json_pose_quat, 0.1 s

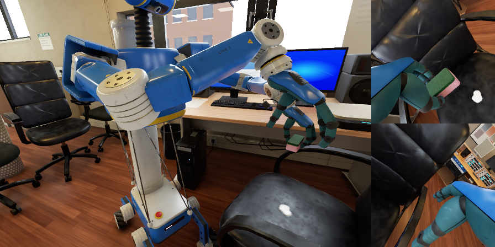R 602 109 953, 0 0 -100, 100 0 0, 96, tips 15 -12 123, 21 106 124, 4 106 125. L 524 366 802, 0 0 -100, -99 -15 0, 31, tips 15 -25 123, 21 -71 125, 5 -71 125. Base. Camera 741 -303 1125, -76 54 -38, 59 81 -4
{"right": {"position": [0.602, 0.109, 0.953], "rotation": [0.000, 0.707, 0.707, -0.001], "gripper": 0.096, "thumb": [0.015, -0.012, 0.123], "index": [0.021, 0.106, 0.124], "middle": [0.004, 0.106, 0.125]}, "left": {"position": [0.524, 0.366, 0.802], "rotation": [0.000, 0.757, -0.653, 0.000], "gripper": 0.031, "thumb": [0.015, -0.025, 0.123], "index": [0.021, -0.071, 0.125], "middle": [0.005, -0.071, 0.125]}, "base": [0.000, 0.000, 0.000]}

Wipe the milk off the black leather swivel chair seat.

{"right": {"position": [0.602, 0.108, 0.953]}, "left": {"position": [0.525, 0.365, 0.803], "gripper": 0.016, "thumb": [0.016, -0.041, 0.119], "index": [0.021, -0.060, 0.122], "middle": [0.005, -0.065, 0.123]}}
